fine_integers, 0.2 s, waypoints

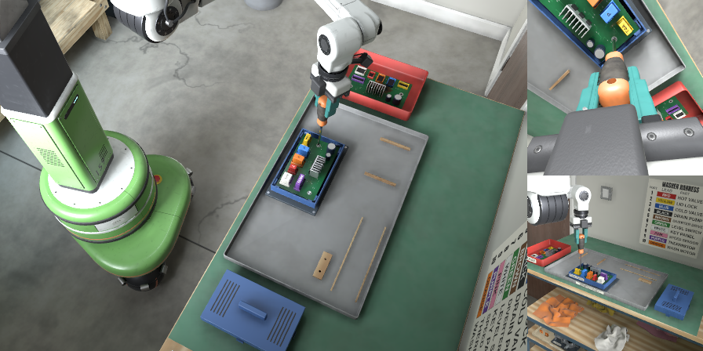R 729 47 199, -2 -2 -100, -72 69 -1, 31. Base. Camera 770 -750 1187, -13 49 -86, 97 24 -1
72901,4712,19894,12263,-28658,258,3109,0,0,0

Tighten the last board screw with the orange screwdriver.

73049,4627,19463,5501,-30665,34,0,-10,2,0
